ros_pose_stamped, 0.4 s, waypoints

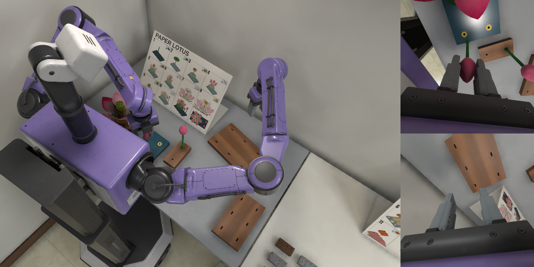R 520 -351 258, 0 0 -100, -83 56 0, 42. L 224 -55 209, 0 0 -100, 85 -53 0, 27. Base. Camera -150 -451 1085, 48 23 -85, 53 -85 7
right_pose: {position: {x: 0.5205, y: -0.3509, z: 0.2579}, orientation: {x: -0.470, y: 0.883, z: -0.001, w: 0.001}}
right_gripper: {position: 0.0424}
left_pose: {position: {x: 0.2244, y: -0.0550, z: 0.2093}, orientation: {x: 0.874, y: 0.485, z: 0.001, w: 0.001}}
left_gripper: {position: 0.0268}
base: {forward: 0.0000, left: 0.0000, turn_left: 0.000}

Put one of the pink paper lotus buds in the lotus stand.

right_pose: {position: {x: 0.5205, y: -0.3513, z: 0.2575}, orientation: {x: -0.470, y: 0.883, z: -0.001, w: 0.001}}
left_pose: {position: {x: 0.2165, y: -0.0409, z: 0.1900}, orientation: {x: 0.901, y: 0.433, z: 0.000, w: -0.003}}
left_gripper: {position: 0.0262}
